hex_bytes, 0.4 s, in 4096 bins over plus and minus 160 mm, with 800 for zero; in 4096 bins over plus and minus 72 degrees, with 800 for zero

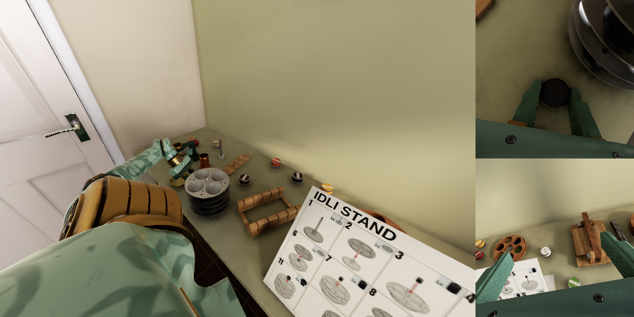R 455 83 -157, 63 50 60, 69 -1 -72, 110. L -194 509 551, 59 79 -16, -27 1 -96, 33. Base. Head 59 34. Camera 538, 0 56 83, 100 0 0

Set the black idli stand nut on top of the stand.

8008008008008008000008547FA796800800800C9C800800800800800
